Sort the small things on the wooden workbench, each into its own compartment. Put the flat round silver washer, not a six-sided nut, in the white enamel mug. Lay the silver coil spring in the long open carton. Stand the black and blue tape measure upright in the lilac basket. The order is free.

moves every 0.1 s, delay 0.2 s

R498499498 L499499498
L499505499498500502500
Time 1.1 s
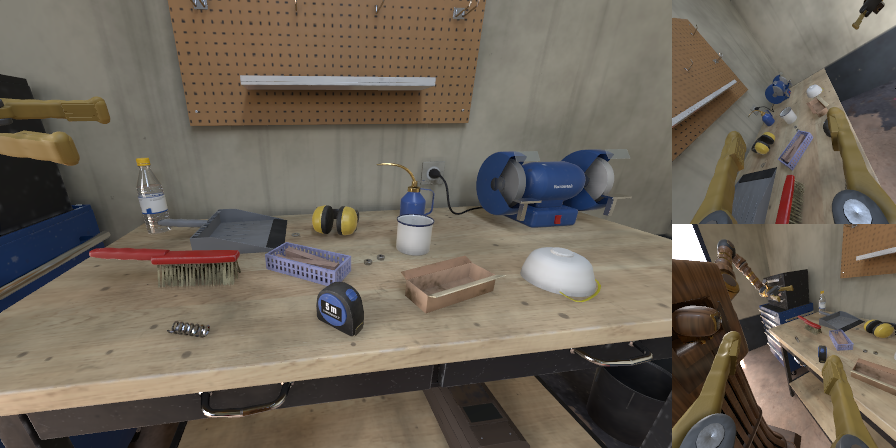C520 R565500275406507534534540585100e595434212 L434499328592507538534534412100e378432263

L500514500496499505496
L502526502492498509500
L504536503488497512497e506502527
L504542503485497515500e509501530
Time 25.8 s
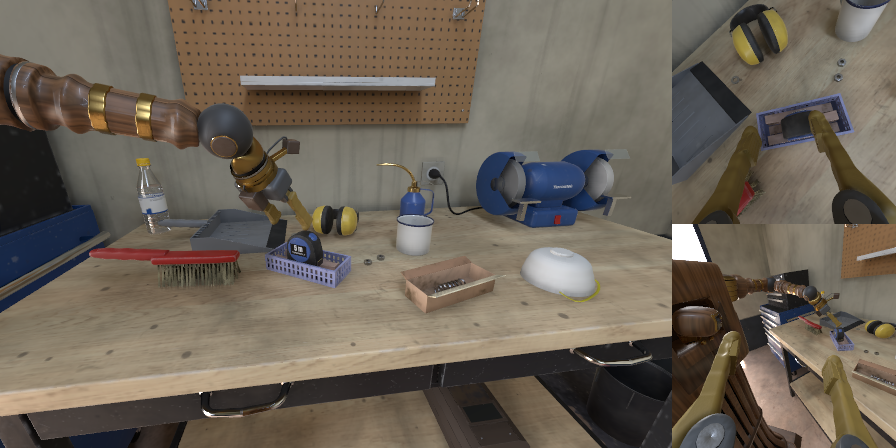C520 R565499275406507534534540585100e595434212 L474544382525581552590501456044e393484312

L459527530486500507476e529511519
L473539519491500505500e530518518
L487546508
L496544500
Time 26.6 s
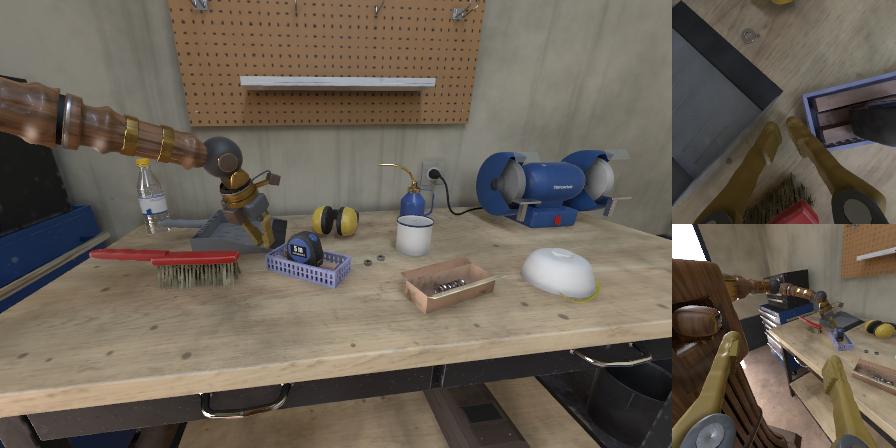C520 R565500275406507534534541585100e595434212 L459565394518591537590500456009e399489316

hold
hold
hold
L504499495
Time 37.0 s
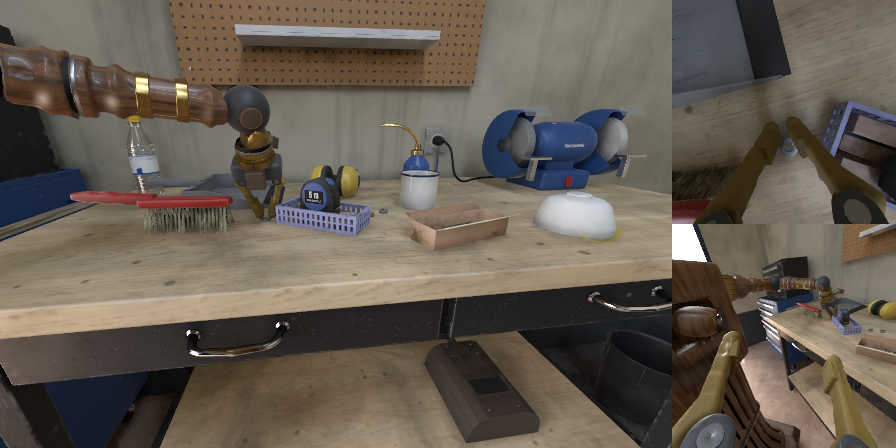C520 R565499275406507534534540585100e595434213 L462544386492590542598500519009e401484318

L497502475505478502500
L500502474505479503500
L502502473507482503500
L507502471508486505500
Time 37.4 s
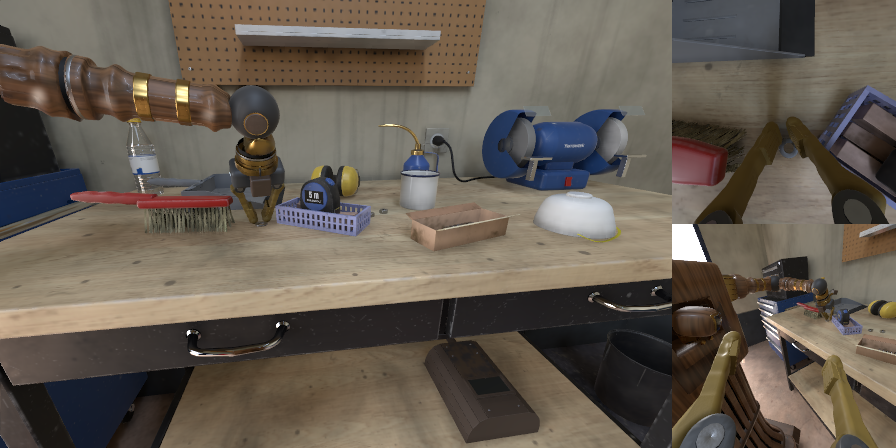C520 R565499276406507534534540585100e595434212 L461544379479587545590500544009e403484319

L511502470510491506500
L515502469510495506500
L519502469509497505500
L522502469507498505500e537514514
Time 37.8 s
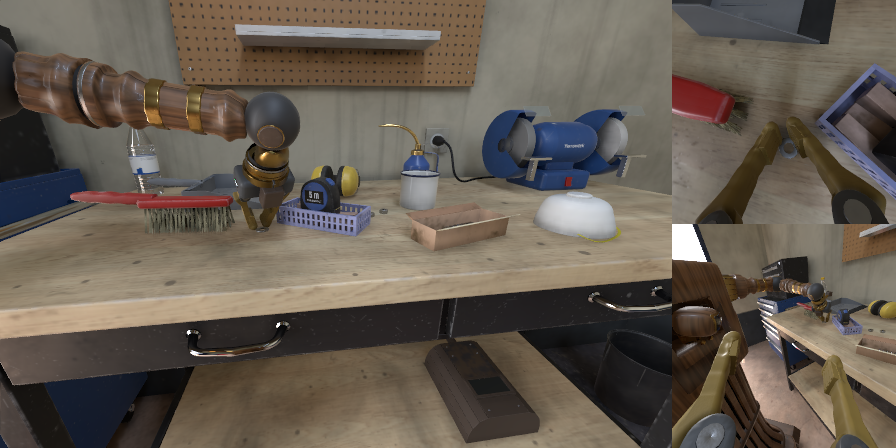C520 R565499276406507534534540585100e595434212 L464543370467579552584499555009e407486321

L524502470506499504500
L526503471504500503500
L527503470502501502500
L528503471501502501500e540502511
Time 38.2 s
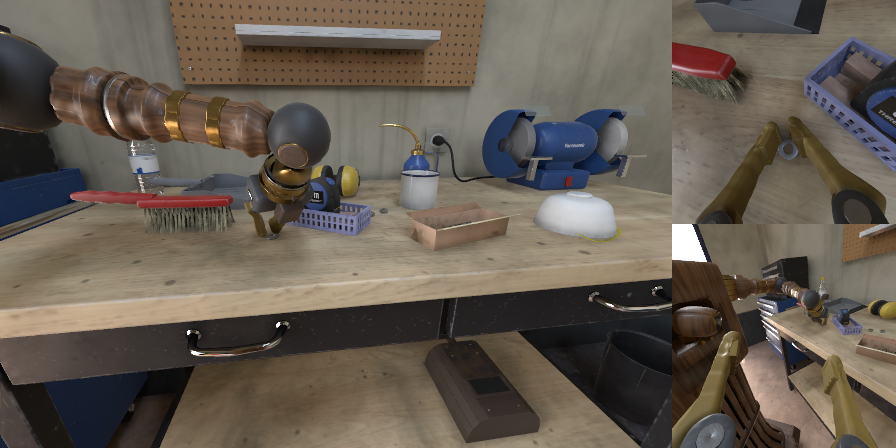C520 R565499276406507534534540585100e595434212 L471543361461571558583499556009e416489325

L529503471501504500500e541498510
L529503471500506500500e541494509
L529503471499508499500e537491508
L529503470499510499500e536489507
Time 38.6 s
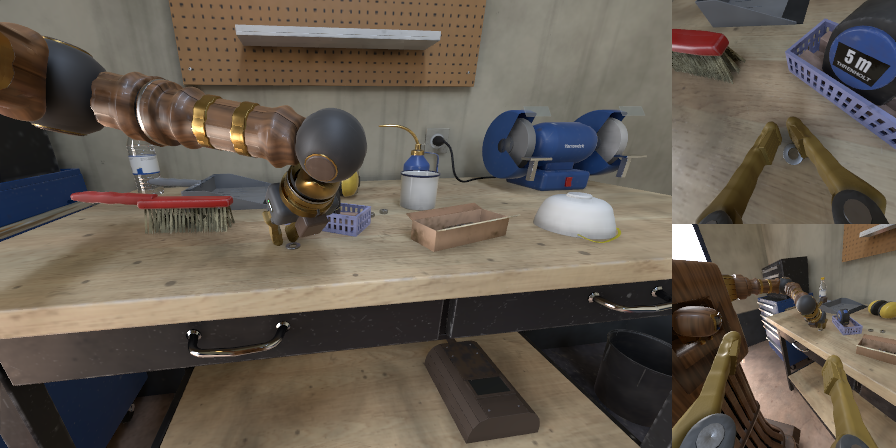C520 R565500276406507534534541585100e596434212 L480543353462569562585500553009e426488328

L528503469498512499500e535489505
L527503469498514499500e531489504
L525503469498516499500e529487503
L523503468498517499500e530487501
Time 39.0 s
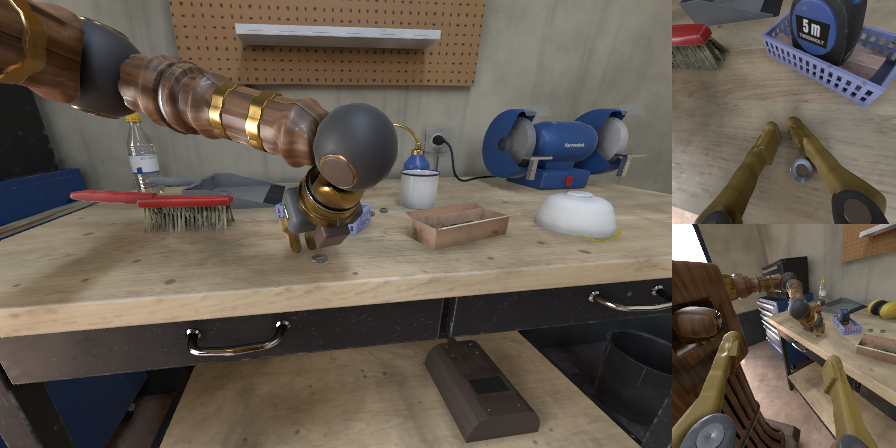C520 R565499276406507534534541585100e595434212 L489543345470569566591500541009e435483329

L520503468498516499500e527487501
L516503471498514499500e523488500
L512503474498512499500e518492500
L508503479498509500500e514495500
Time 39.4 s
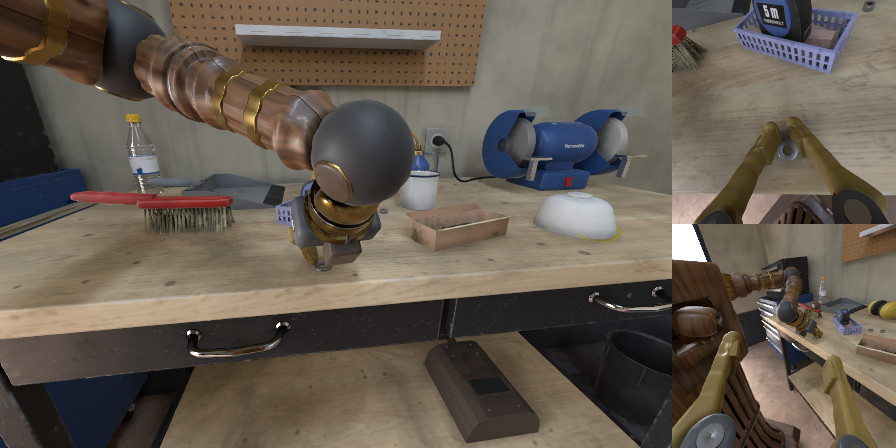C520 R565500275406507534534541585100e596434212 L496543336483569570597500524009e442478330

L505503484498507500500
hold
hold
hold
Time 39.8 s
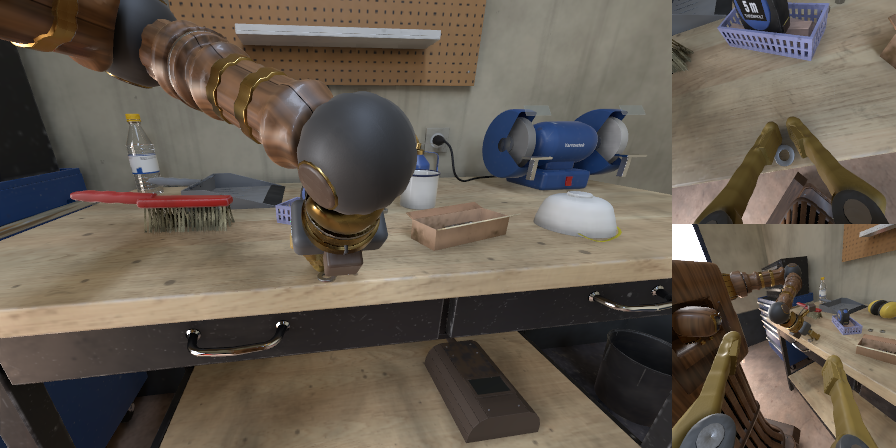C520 R565499276406507534534541585100e595434212 L498543332490570571599500515009e445476330

hold
hold
L500503494
L500503492
L500503490
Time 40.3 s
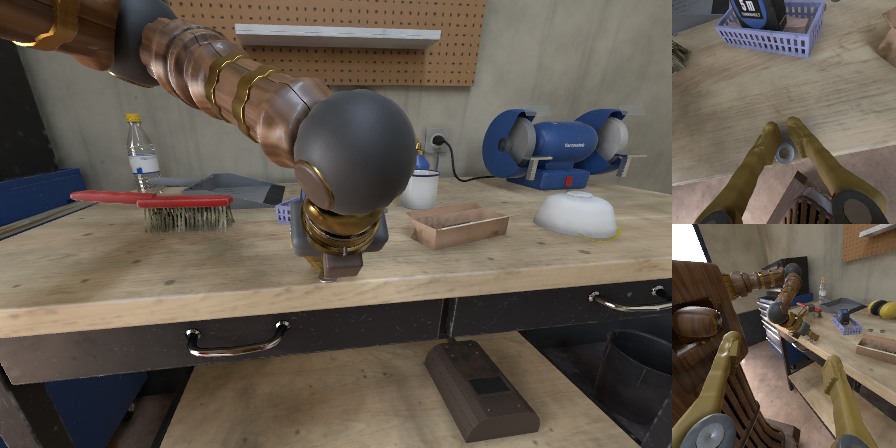C520 R565499275406507534534540585100e595434212 L498543331490570571599500514009e445476330

L500502490
L500498492
L500494494499501500503e506491499
L501488492499504504500e511481498
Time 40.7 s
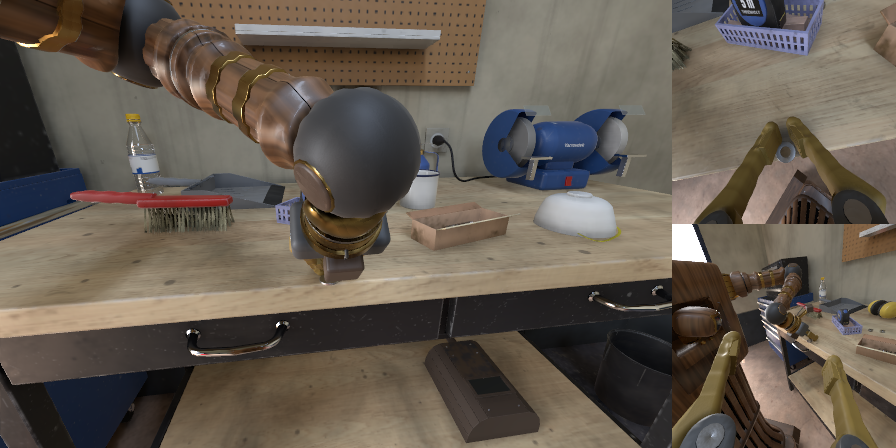C520 R565499275406507534534541585100e595434212 L498543329490570571599500514009e446476330

L501485489499508508509e517472496
L500488482498512512500e525467493
L499493476498515515500e531465491
L498499475498517517500e534470489
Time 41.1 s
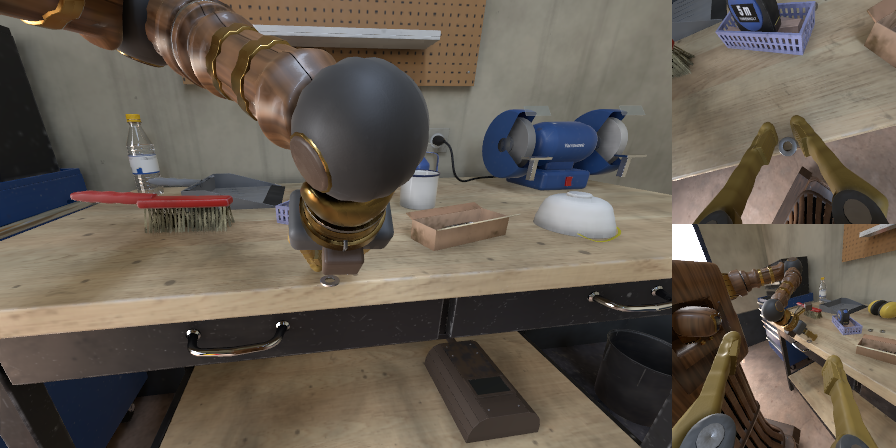C520 R565499276406507534534541585100e595434212 L499539326490570570600508506018e451468329

L497502478498518519500e530481490
L497503486497524525500
L498502492495532532500
L499500496495538538500
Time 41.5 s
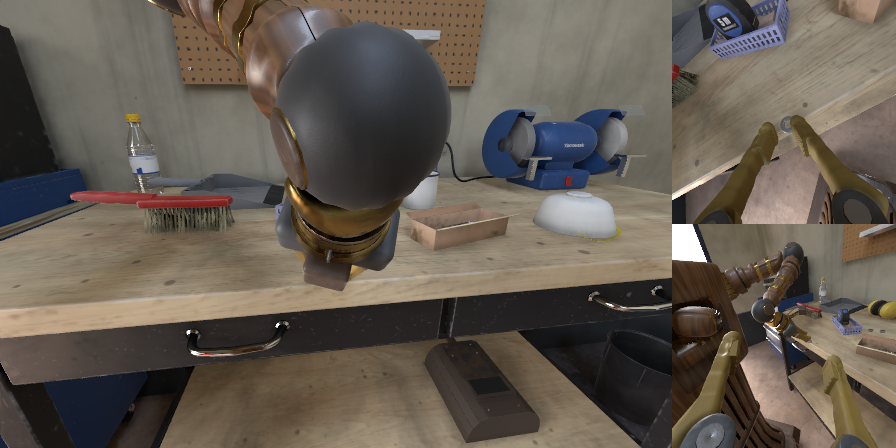C520 R565499276406507534534541585100e595434212 L498539319490570571594530483018e461459325

L499500498494540541500
L500499498495541541500
L499500498495539539500
L499502498496530530500
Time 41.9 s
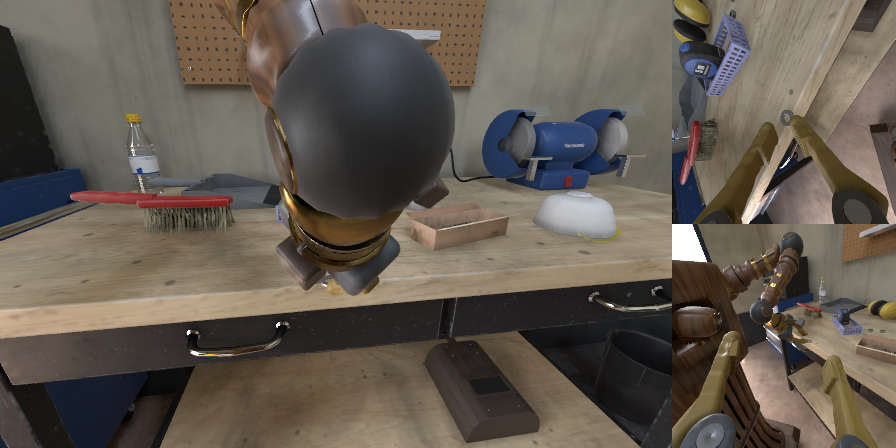C520 R565499276406507534534541585100e595434212 L498539319490570570554563444018e466452322

L499505498497519520500
L499508499498511512500
L499511499499508508500
L499513500499505505500
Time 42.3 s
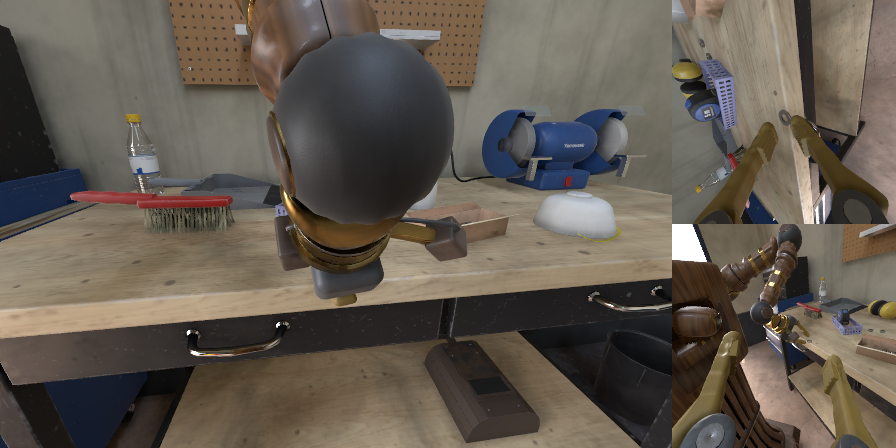C520 R565499276406507534534541585100e595434212 L498541319490570570516571431018e469449320

L499513503
L498510506
L497505508
hold
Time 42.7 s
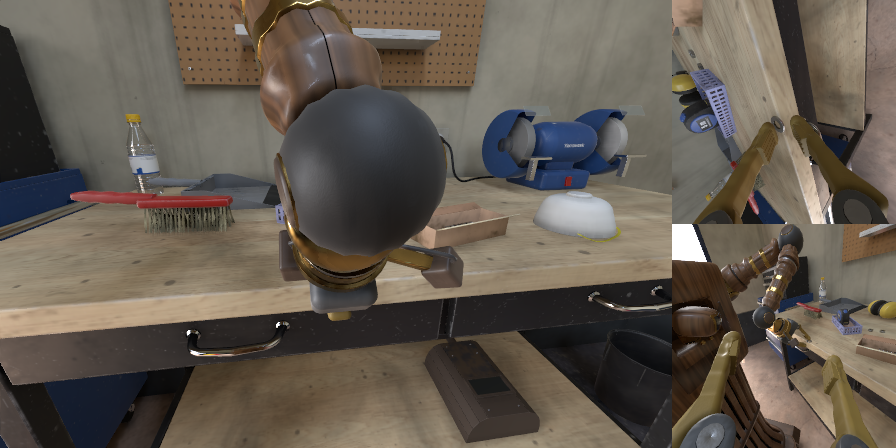C520 R565499275406507534534541585100e595434212 L498545320490571570509571430018e470451320

hold
hold
hold
L499500499500500500482
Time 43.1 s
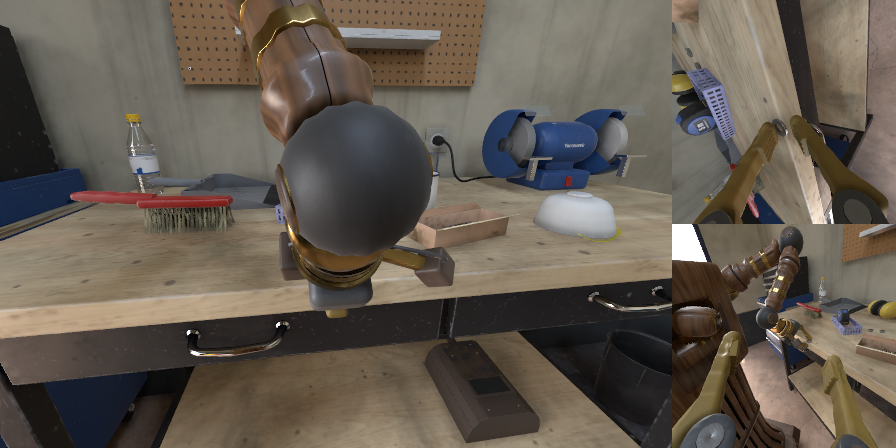C520 R565499275406507534534540585100e595434212 L498545322490571570510571430018e469451321

hold
hold
hold
hold
hold
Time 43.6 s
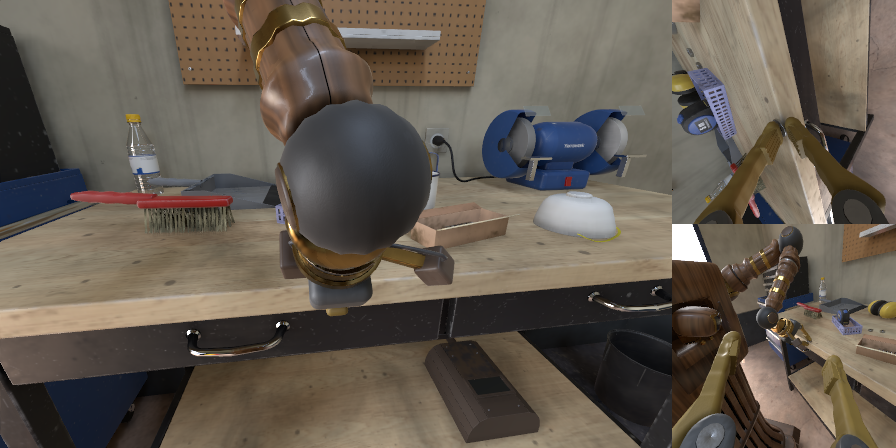C520 R565499275406507534534540585100e595434213 L498545322490570571510571431005e469451321

hold
hold
L500498496
L501492497
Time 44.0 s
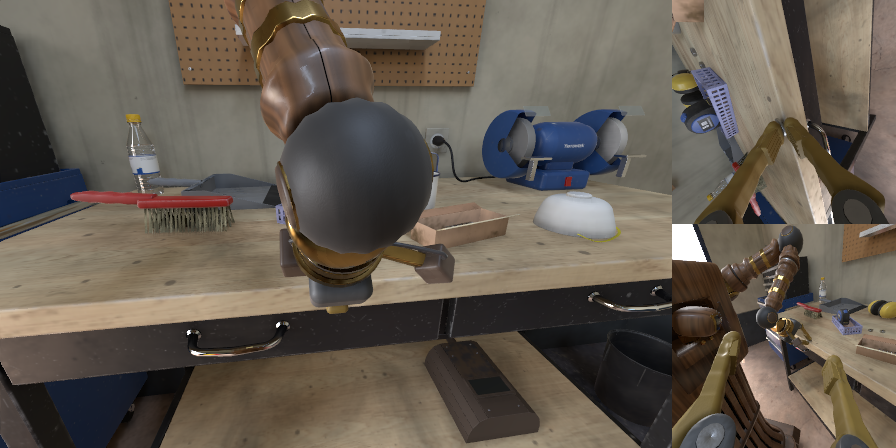C520 R565499276406507534534540585100e595434213 L498544322490569571510572431004e469451320

L504486503498499497500
L509483512497497493500
L515477527497495488500
L522473537496493484500
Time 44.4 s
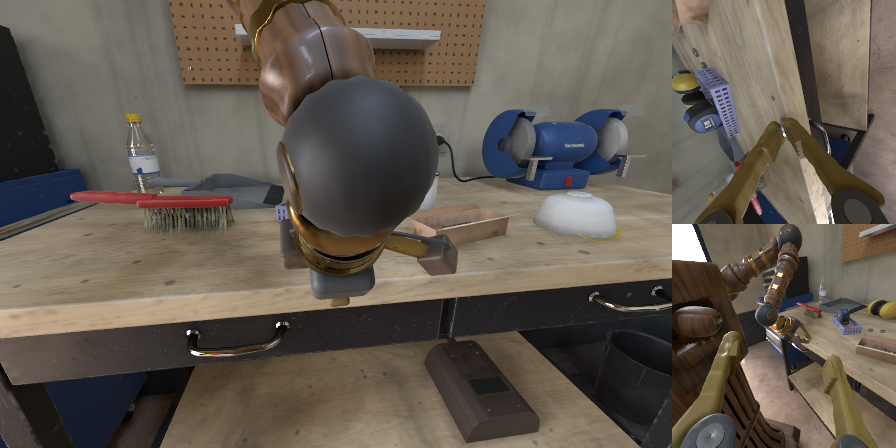C520 R565499276406507534534541585100e595434212 L499542323491571570511571430002e465447320

L526470544496492482500
L528470548495491481500
L528472550495491481500
L529475551496492481500
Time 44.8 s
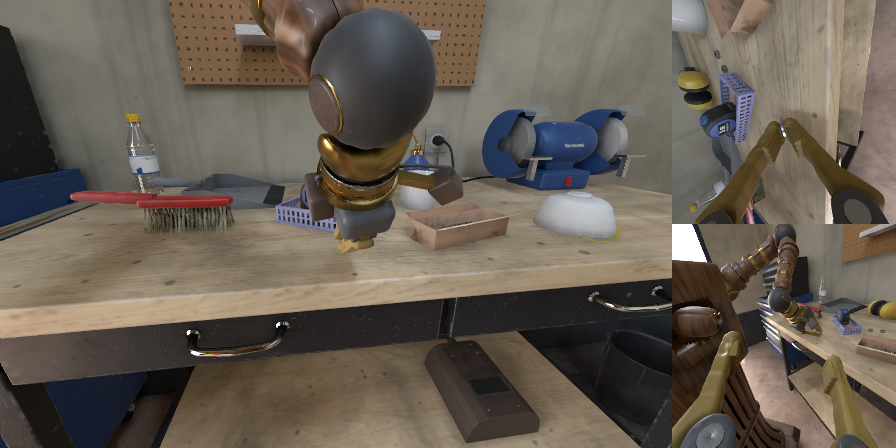C520 R565499275406507534534540585100e595434212 L506533336498575566529563428002e450443321

L530479552496492481500e493516508
L531484553496492481500e502520509
L532488554496492482500e511523510
L532490554496492482500
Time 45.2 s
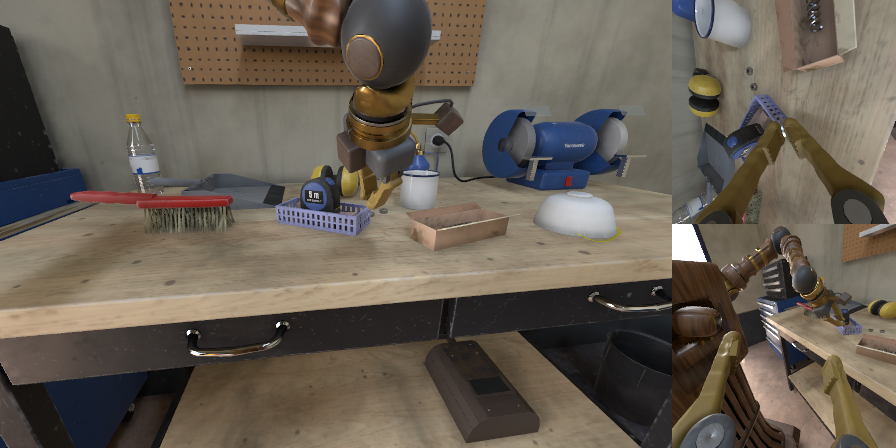C520 R565499275406507534534540585100e595434212 L517525354509578562550550429002e443445322

L532491554496492482500
L532492553496492482500
L532492553496492482500
L532493552496492482500
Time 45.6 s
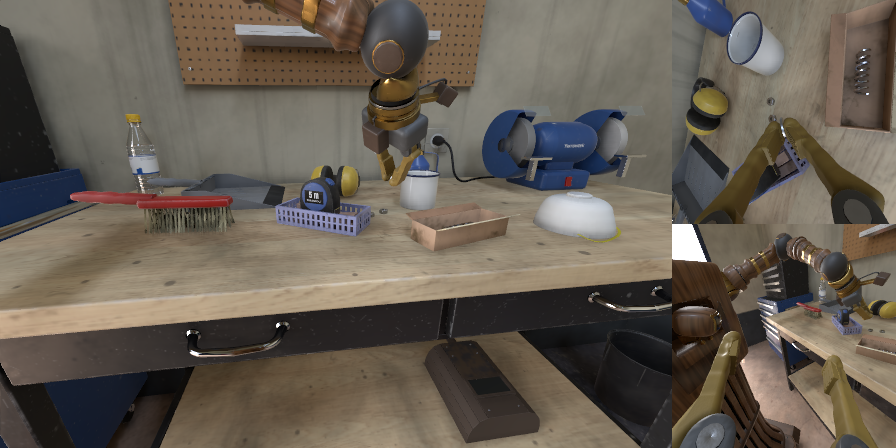C520 R565500275406507534534541585100e595434212 L528521374519579559566534433002e446451325

L532492551496492482500
L531493549496492483500
L527496543497493484500
L523501535498494486500
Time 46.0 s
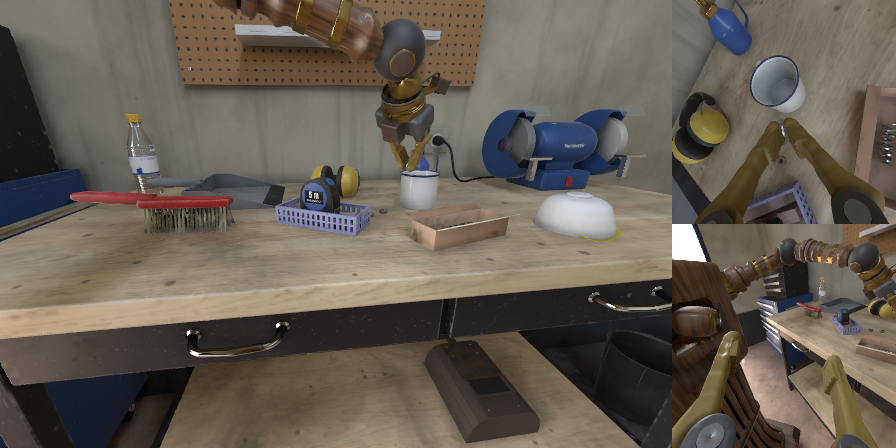C520 R565500275406507534534541585100e595434212 L539518393529577557577516439002e456458326

L516506524498496489500
L511509514499497492500
L505508505
L501505498
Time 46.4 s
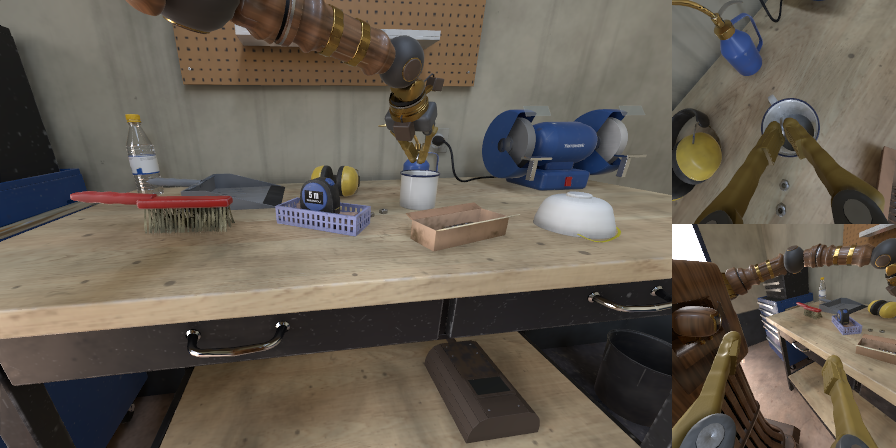C520 R565500275406507534534541585100e595434212 L547518407537574556583501444002e466467326

hold
hold
hold
hold
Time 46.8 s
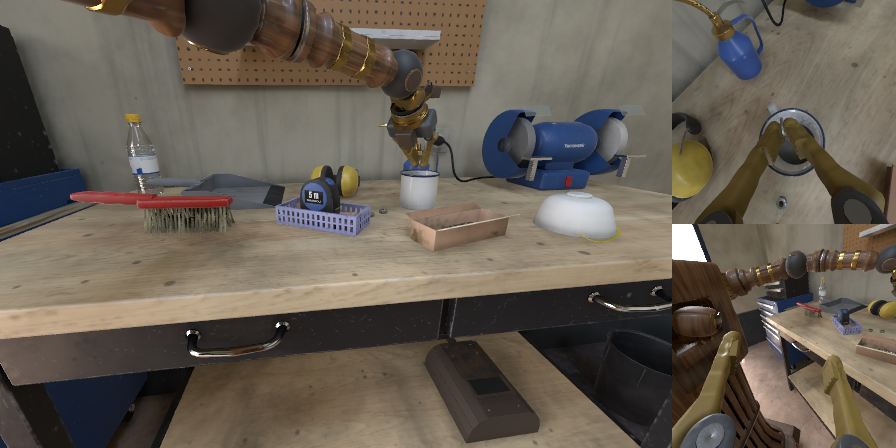C520 R565500275406507534534540585100e595434212 L549520409539573557583499445002e468469326

hold
L498504493
L500510494502499500500
L500517495
L499519495
